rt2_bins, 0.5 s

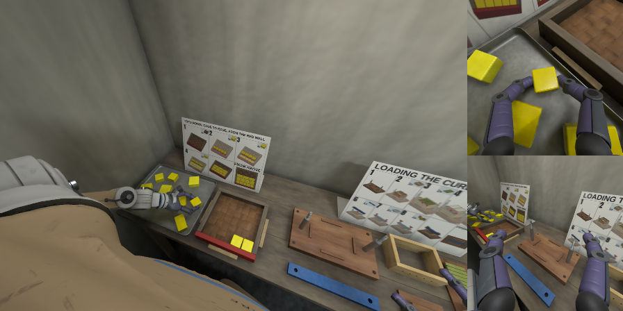R 360 -274 259, 63 77 -14, 77 -63 -1, 126, tips 0 -74 146, 0 74 147. L 320 412 27, 64 -34 -69, -47 -88 0, 36, tips 0 27 146, 0 -26 146. Base. Head 33 45. Camera 81 45 730, 59 39 -71, 55 -84 0

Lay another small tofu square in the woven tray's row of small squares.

0 128 128 128 128 128 128 0 128 128 128 128 128 128 125 98 166 128 129 89 213 128 128 128 128 128 128 128 128 128 128 128
